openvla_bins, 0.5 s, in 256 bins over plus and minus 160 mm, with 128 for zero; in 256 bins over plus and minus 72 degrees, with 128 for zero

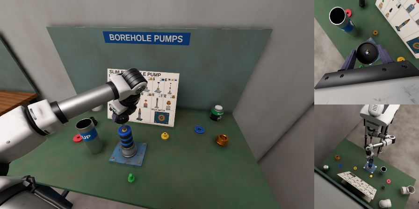R -163 47 541, -41 53 74, 57 -49 66, 61. Base. Head 5 36. Camera 647, 0 -81 -59

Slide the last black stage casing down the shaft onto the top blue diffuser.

128 158 150 128 128 128 124 128 128 128 128 128
